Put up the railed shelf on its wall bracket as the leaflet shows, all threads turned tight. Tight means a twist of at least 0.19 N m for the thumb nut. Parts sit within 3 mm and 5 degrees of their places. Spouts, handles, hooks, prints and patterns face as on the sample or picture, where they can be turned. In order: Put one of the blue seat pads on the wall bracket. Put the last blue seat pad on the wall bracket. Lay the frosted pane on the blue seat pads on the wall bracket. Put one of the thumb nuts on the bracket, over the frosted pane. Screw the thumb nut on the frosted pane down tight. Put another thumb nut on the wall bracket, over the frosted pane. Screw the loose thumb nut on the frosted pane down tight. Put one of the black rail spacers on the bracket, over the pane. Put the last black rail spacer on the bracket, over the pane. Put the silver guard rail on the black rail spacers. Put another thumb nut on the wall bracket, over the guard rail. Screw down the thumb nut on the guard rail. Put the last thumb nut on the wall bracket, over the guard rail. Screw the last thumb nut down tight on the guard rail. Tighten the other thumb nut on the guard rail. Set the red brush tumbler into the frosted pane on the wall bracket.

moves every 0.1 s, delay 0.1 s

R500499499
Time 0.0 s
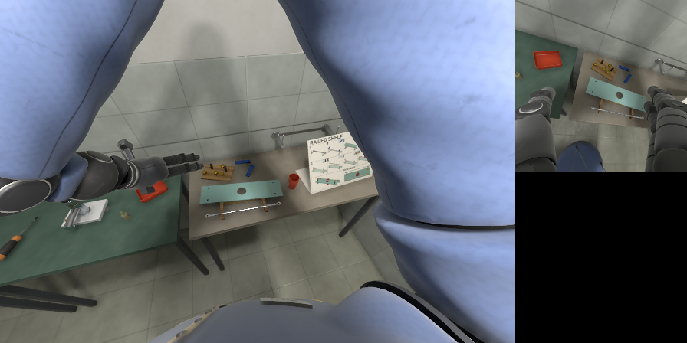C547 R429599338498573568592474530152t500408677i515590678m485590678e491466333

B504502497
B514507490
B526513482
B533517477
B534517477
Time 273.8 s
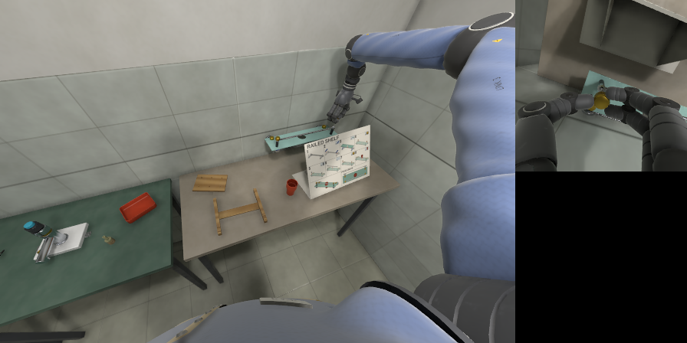C547 R607632473499600501421500438015t500478659i515516660m485516660e619523362

R499497498
hold
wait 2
R499502498
R499508498
R499513498
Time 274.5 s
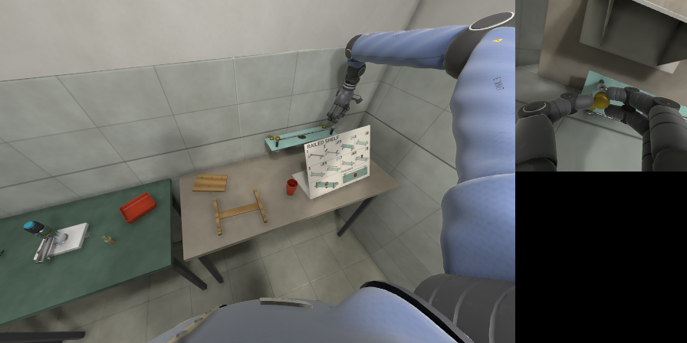C547 R607633473499600501421500438015t500478659i515516660m485516660e620524363

R499515498
R499513497
R499509497
R499505498500501500500
R499504498500503500500
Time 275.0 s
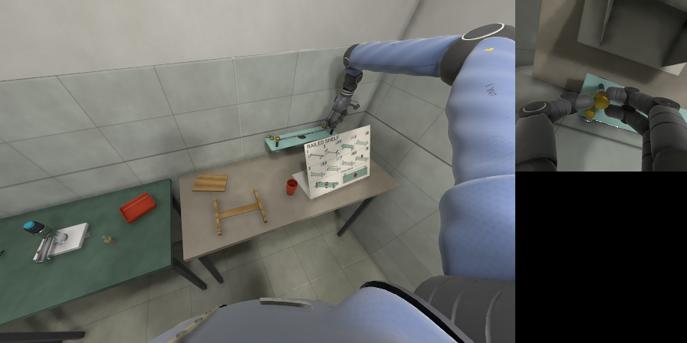C547 R607640472499600501421500438015t500478659i515516660m485516660e620527363

R499503498500508500500
R499501498500512500500
R499499498500515500500
R499499498500517500500i500497499
R499499498500518500500t500504499m500497499e493506505
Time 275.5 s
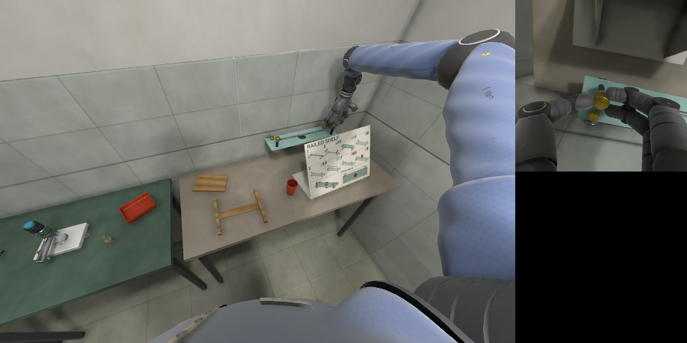C547 R607642472499600501410500455015t500478659i515515659m485516660e620530363

R499499498500517500500m500496499
R499499498500513499500t500505498
R499499498500508500500i500496498m500496498
R499499498500504500500
hold
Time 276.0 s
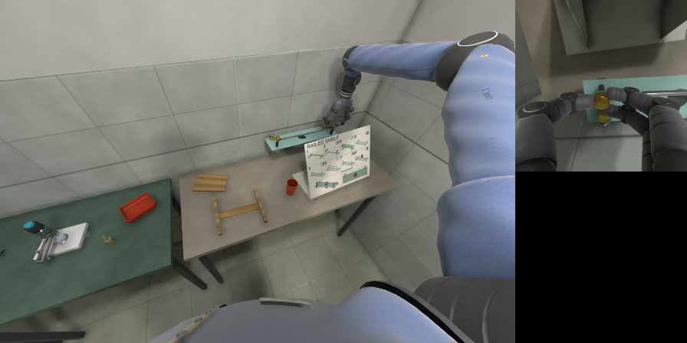C547 R607642472500600501403500477015t500478659i515516660m485516660e620530364

hold
Rt500503499i500497499
Rt500501500i500499500m500499500
Rt500499500i500501500m500501500
Rt500498500i500502500m500502500
Rt500496500i500504500m500504500
Rt500495500i500505500m500505500
R499498498t500497500
Rt500500499i500504500m500503500
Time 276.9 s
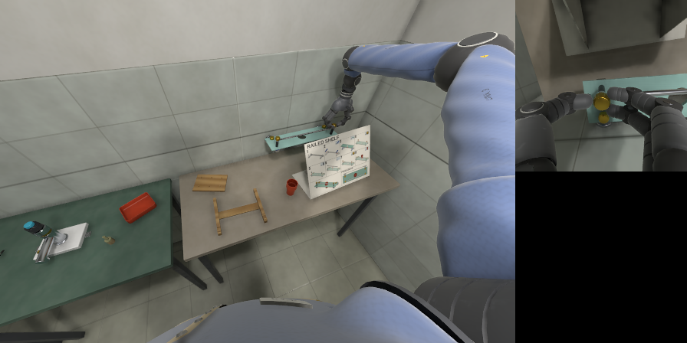C547 R607642472500600501402500478024t500474659i515520660m485521660e620530363

Rt500501500m500502500
hold
R499498498501499500500t500501500
R499498498502493500500t500501500
R498498499502487501500
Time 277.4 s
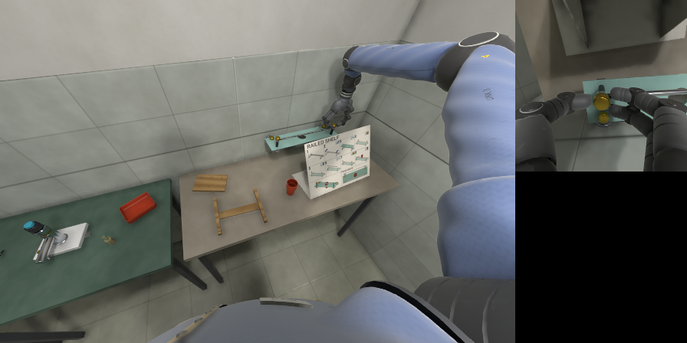C547 R607642472500600501402500478026t500474659i515523660m485523660e621530363

R491498502501490501500
R485498505
R488498500
R495498491
R500498484501500500500t500504499
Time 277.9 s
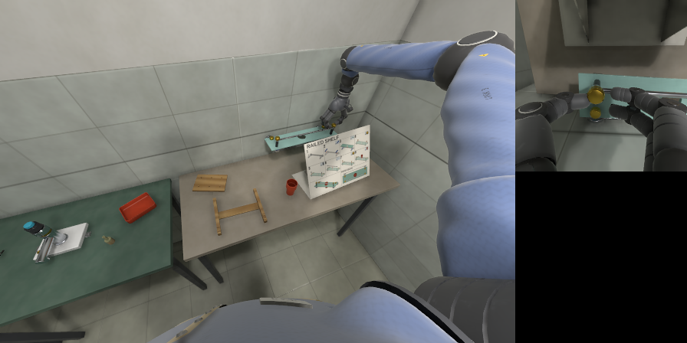C547 R604642473499600503406500465030t500471660i515523660m485523660e621529362

R500498482t500507498
R499498482t500509497
R501498486t500510496
R511498496t500509496
R521499504
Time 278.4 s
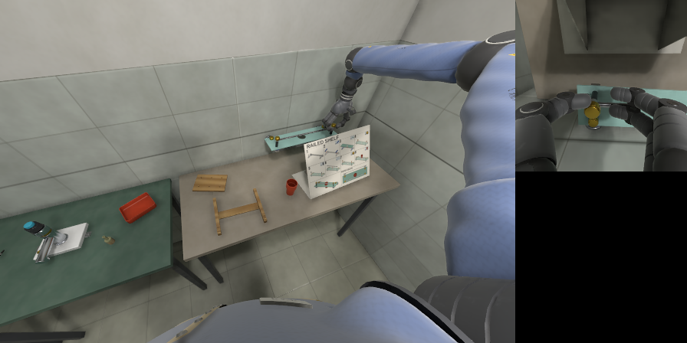C547 R605642467498600504406500465026t500475659i515523660m485523660e629529358

R516500509t500499500
R505499511t500496502
R498499513m500494498
R495499514t500497501m500491497
R493498512m500490496
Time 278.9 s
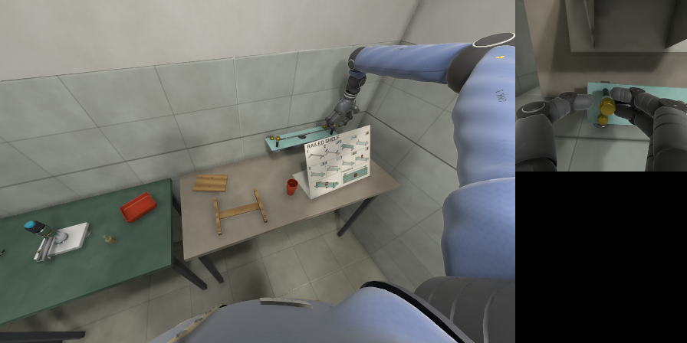C547 R610642473498600503406499465028t500476658i515523660m485529662e623531363

R490497509i500499500m500491497
R485498502m500496499
R480499495i500494498m500501501
R487498489m500503501
R497497486i500499500m500503501e506497496
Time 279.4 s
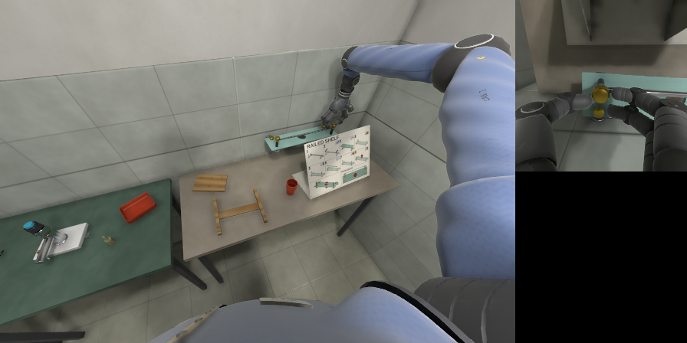C547 R603642474499600504406500465027t500473659i515524660m485521659e621531363

R500498482t500504499e509499495
R499497481t500506499
R499498483t500509498
R501498487t500509497
R512498495t500508497
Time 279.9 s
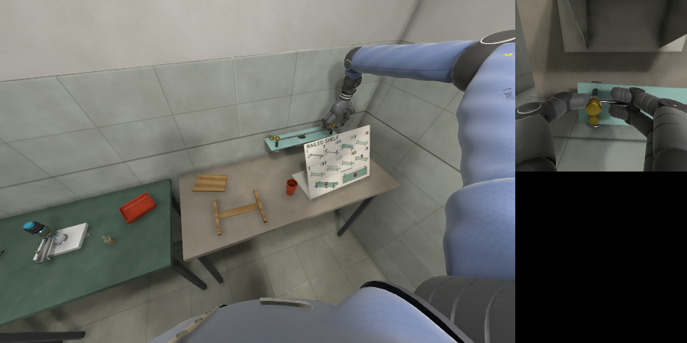C547 R605642467498600504406500465028t500473660i515523660m485523660e629529358

R522498504t500506497
R516499509t500500499
R504499511t500497501
R498500513m500494499
R495499514m500490497
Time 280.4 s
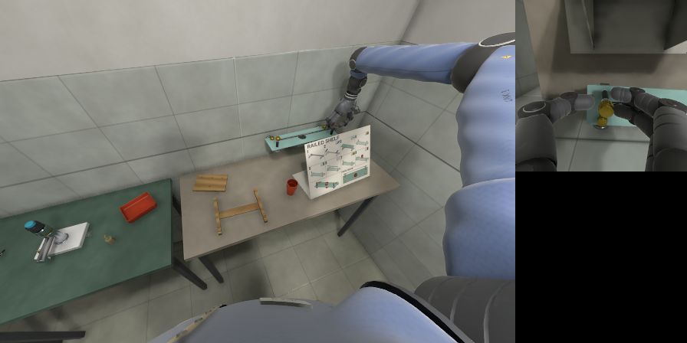C547 R611642471498600503406499465027t500478657i515523660m485531662e627530360

R493498512m500490497
R490497509m500491497
R484498502
R480499495i500493497m500501500
R487498489i500496498m500503501
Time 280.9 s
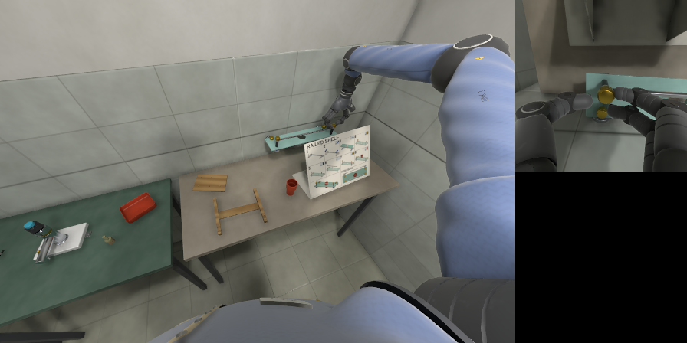C547 R605642475498600504406500465024t500475658i515525661m485520659e620531364

R497497486i500499500
R500498482i500501501e509499495
R499498481t500506498
R498498483t500508497
R501498486t500509497
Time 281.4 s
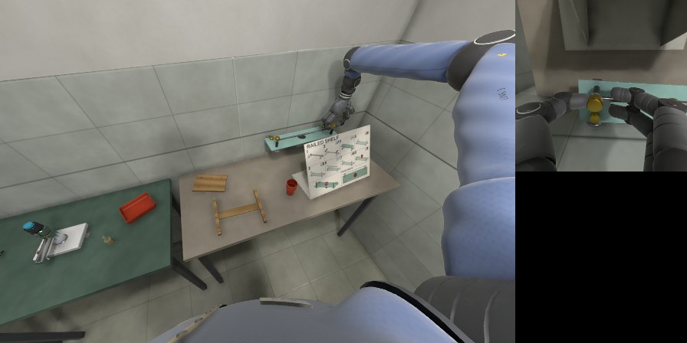C547 R604642469499600504406500465031t500469660i515523660m485523660e627529359

R512498495t500509497
R522498504
R516499509t500499500
R504499511t500497501
R498500513t500496501
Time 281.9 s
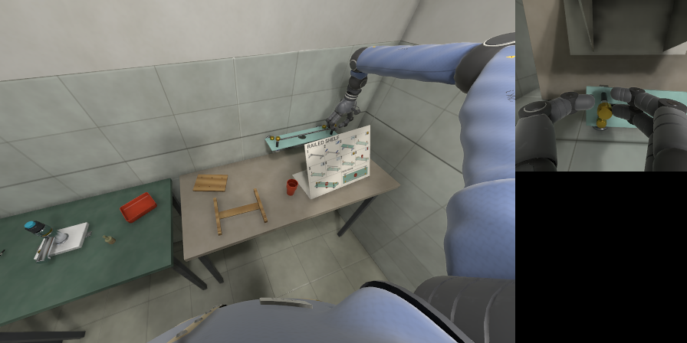C547 R611642469498600503406499465025t500479657i515523660m485529661e628530359

R496500513m500491498
R494499512m500490498
R491497509m500491497
R492497498
R493498488i500493498m500501500
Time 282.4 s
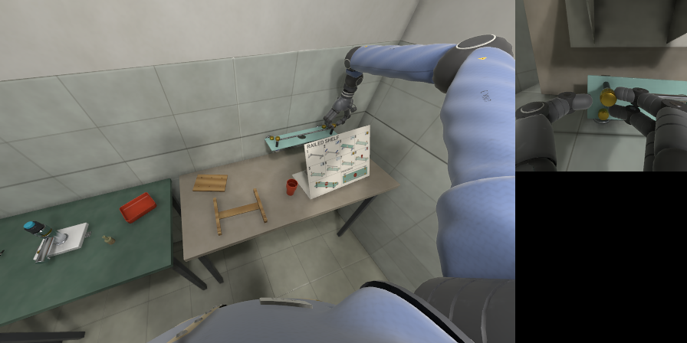C547 R608642476498600503406500465028t500475658i515529662m485522660e620532364

R496498487i500494498m500503501
Ri500498499
hold
Ri500501500
R497498499
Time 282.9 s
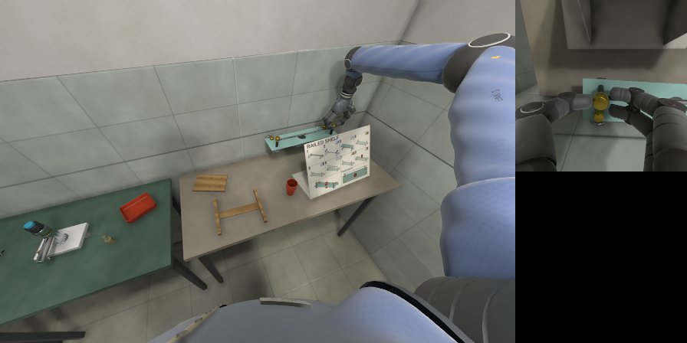C547 R607642472498600504406500465025t500475658i515522660m485523660e624531362

R491498503499500500500
R485497506i500501500
R488497500t500502500
R495498491500500499500t500504499
R500498484t500506498e507499496
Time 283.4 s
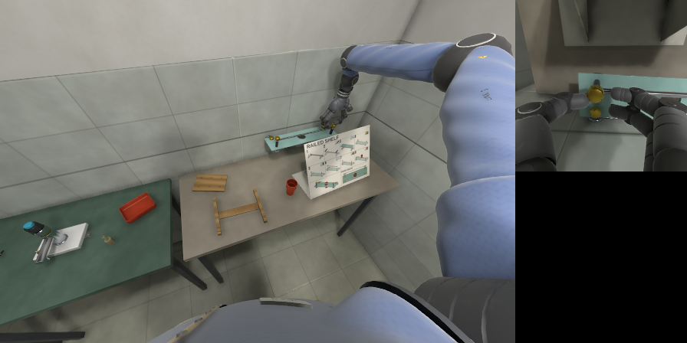C547 R603642474498600503406499465030t500470660i515523660m485523660e620531363

R500498482t500508497
R499498482t500511497
R500498486t500511496
R511498495t500511496
R520498504t500508496
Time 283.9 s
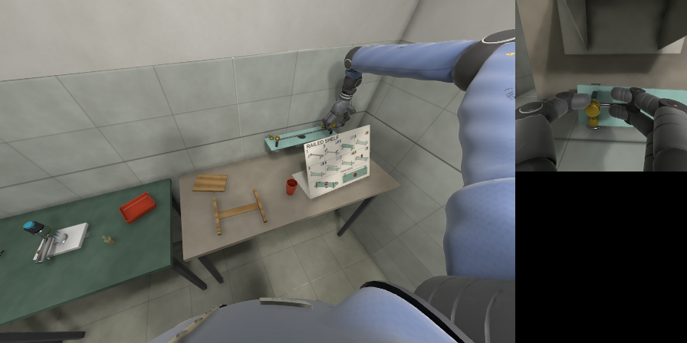C547 R605641467499600503406500466025t500476659i515524660m485523660e628529359

R516499509t500502499
R504499511t500496501
R498500513t500495502
R496501513t500495502m500492498
R494500512m500492498
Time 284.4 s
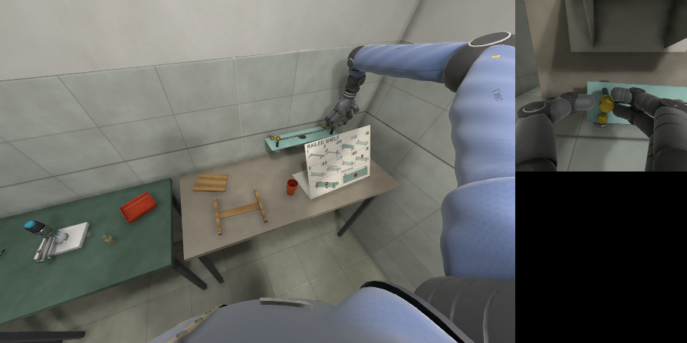C547 R610641472499600502406500465026t500477658i515524660m485529661e623530362

R491498510m500493498
R484499503i500494499m500498499
R481499494i500493499m500501500
R487498488
R497497485i500499500m500502501
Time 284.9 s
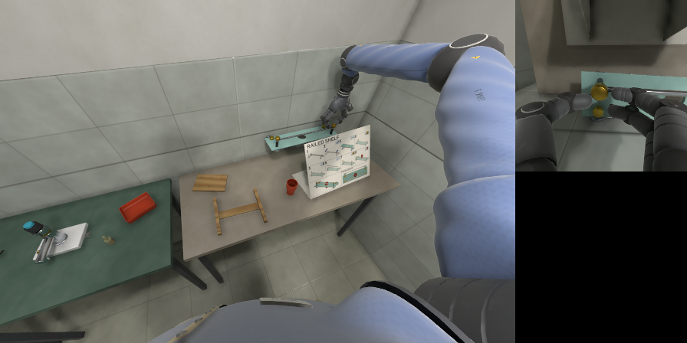C547 R604642475499600502406500465026t500474659i515524660m485521659e618531365

R501498482t500505498i500501500e509498495
R500498482t500508497e510499494
R499498483t500510497
R500499486t500511496
R511498495t500510496
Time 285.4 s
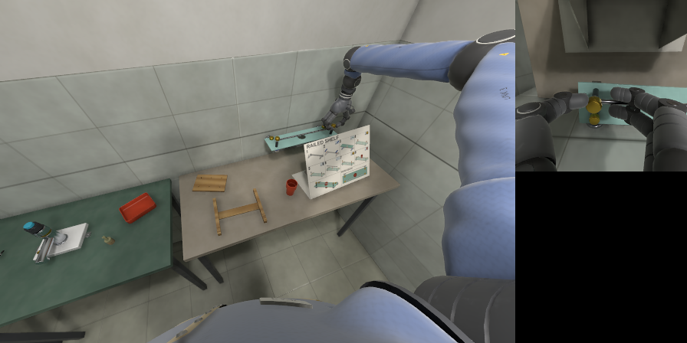C547 R604642468499600503406500465031t500470661i515523660m485523660e626529360

R521498504t500508496
R516499509t500501499
R504500511t500497501
R498500513t500495502
R496500513m500492498
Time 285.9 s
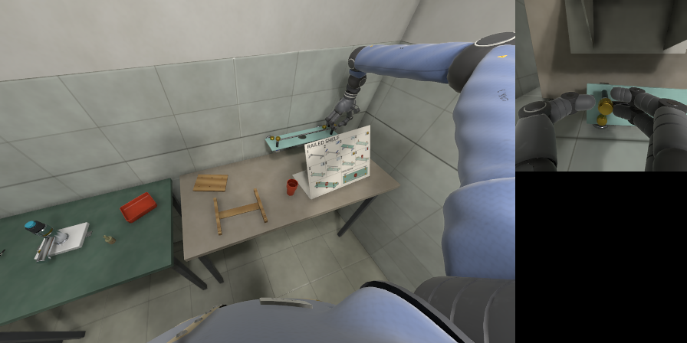C547 R610641472499600503406500465026t500478657i515523660m485530662e623531363

R493500512t500498501m500491497
R491499510m500493498
R484499503i500495499m500498499
R481499494i500494499m500501501
R487498488m500503501
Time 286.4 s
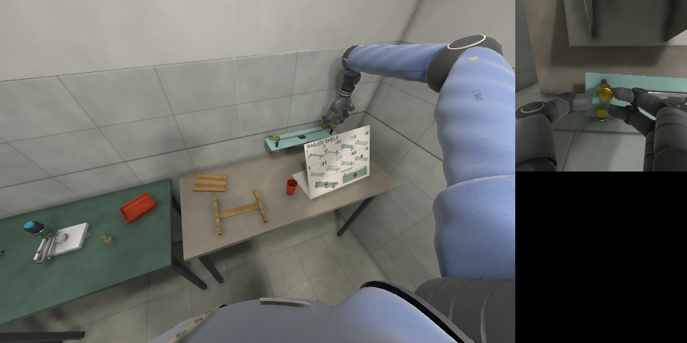C547 R606642476499600502406500465026t500475658i515526661m485521659e617532366

R497497486i500499500
R501498482
R500498481t500507498
R499499482t500509497
R500499487t500510497e505500497
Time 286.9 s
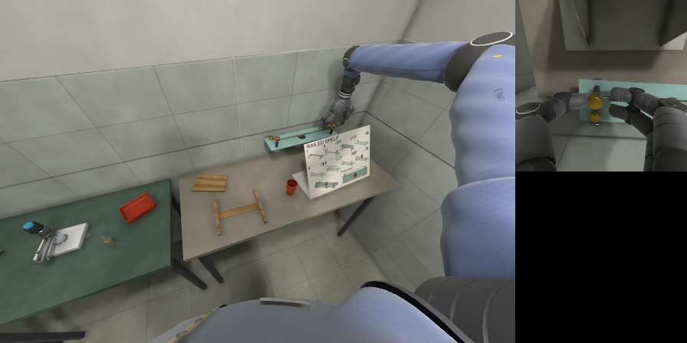C547 R604642470499600503406500465032t500469660i515523660m485524660e625530360

R511499496t500509497
R520498504t500507498
R516499509t500501500
R504499511t500497501m500499500
R498499513t500496501m500494499
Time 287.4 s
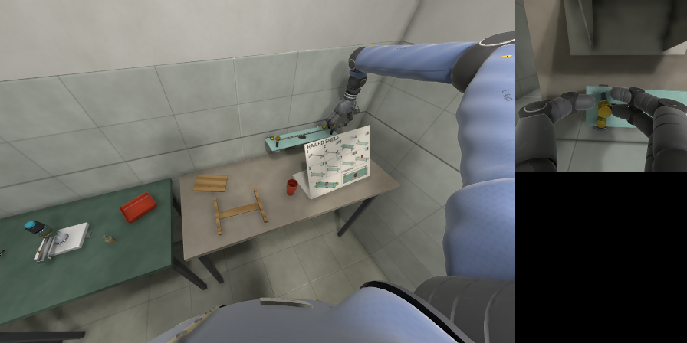C547 R611641470499600503406500465024t500479657i515523660m485529661e627530360

R496500513m500492498
R493500511m500491498
R492499509m500493498
R492500499m500497499
R495499488i500494499m500501500
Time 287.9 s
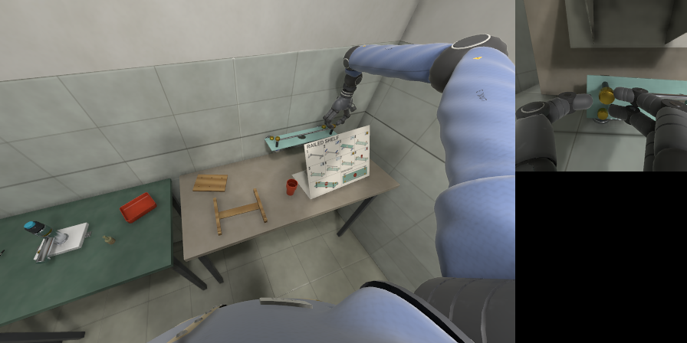C547 R608642476499600502406500465027t500476658i515528661m485522660e618532366

R498498488m500503501
Ri500499500
hold
Ri500501500
R497498498
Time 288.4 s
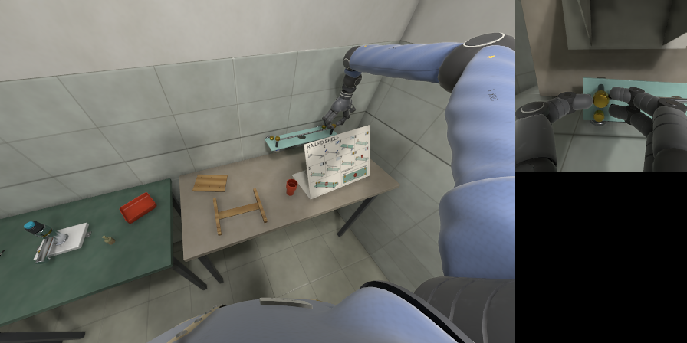C547 R606642473499600503406500465025t500475658i515523660m485523660e622531363

R492498499
R488498500
R491498495t500501500
R496499488t500504499
R498500483
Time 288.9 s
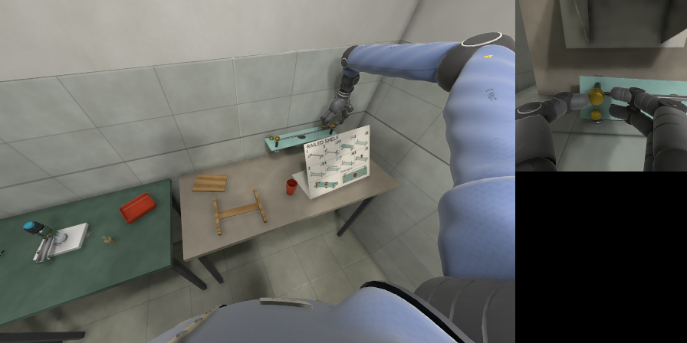C547 R604641472499600503406500466030t500470660i515523660m485523660e622530363

R499499482t500508498
R503499487t500509498
R510499493t500509497
R514499501t500503499
R514499506t500498500
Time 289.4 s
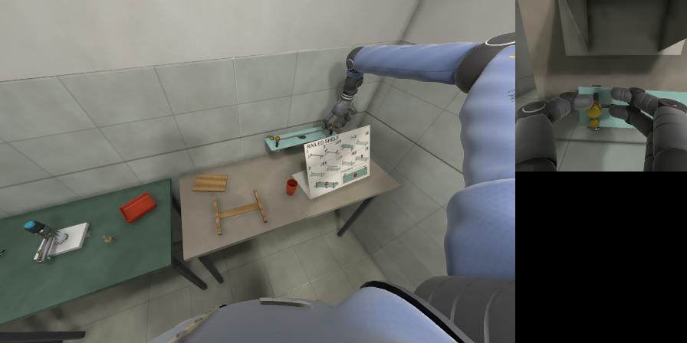C547 R608641467499600503406500466023t500478658i515523660m485523660e629530359

R506499509e483503511
R499498510t500497501e481504512
R497498511m500494499e479508514
R497500511m500493498e479510514
R492500507m500492498e483508511
